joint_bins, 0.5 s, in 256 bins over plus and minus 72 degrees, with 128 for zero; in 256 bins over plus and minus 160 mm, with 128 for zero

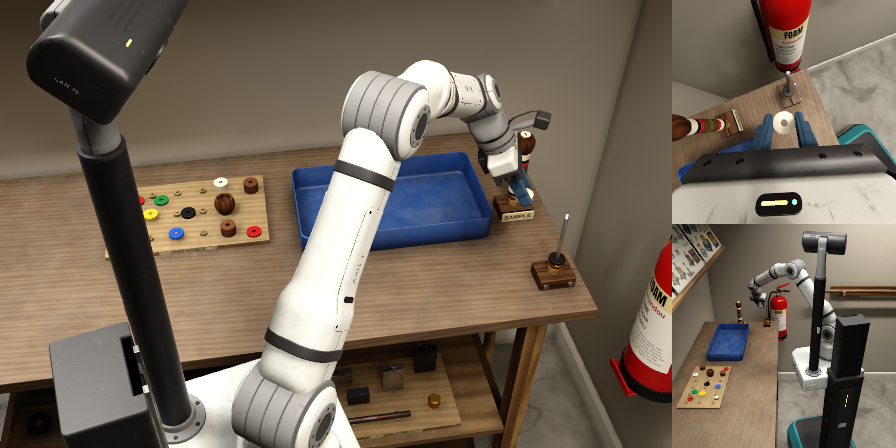R joints -39 37 85 -35 52 -91, 625 324 205, 42 -24 -88, -50 -87 0, 31. Torso joints 551. Base. Camera -71 -582 1138, 25 69 -68, 93 -36 -2

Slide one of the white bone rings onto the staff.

139 136 115 131 131 120 0 128 128 128 128
